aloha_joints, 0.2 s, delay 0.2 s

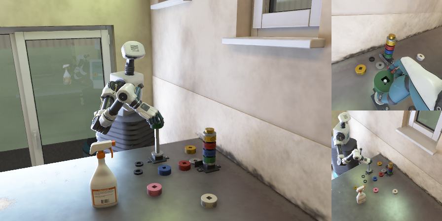R joints 53 50 101 75 -96 28, 561 -364 210, -2 47 -88, 100 4 0, 38, tips 15 11 124, 15 83 125, 6 45 63, -10 42 56, -22 42 51. Torso joints 200. Base. Camera 1416 -1449 665, -57 78 -27, 81 58 -3
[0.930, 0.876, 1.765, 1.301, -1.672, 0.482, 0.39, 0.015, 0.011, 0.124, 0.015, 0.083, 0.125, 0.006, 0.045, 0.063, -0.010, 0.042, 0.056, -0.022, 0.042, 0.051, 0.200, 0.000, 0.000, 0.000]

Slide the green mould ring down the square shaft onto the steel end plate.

[0.800, 0.904, 1.788, 1.306, -1.555, 0.453, 0.23, 0.016, 0.033, 0.121, 0.017, 0.061, 0.122, 0.006, 0.045, 0.063, -0.011, 0.042, 0.056, -0.022, 0.042, 0.050, 0.200, 0.000, 0.000, 0.000]
